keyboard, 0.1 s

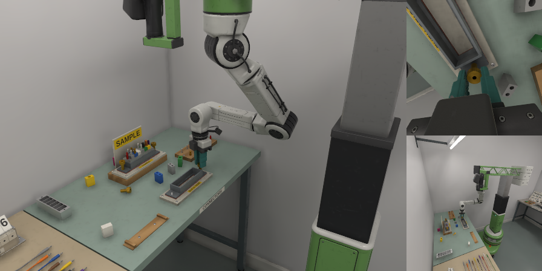R -18 749 1313, 0 100 0, -62 0 78, 24. Base. Camera 1614, 0 43 90, 100 1 0

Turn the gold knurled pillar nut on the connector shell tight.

> e3 x10
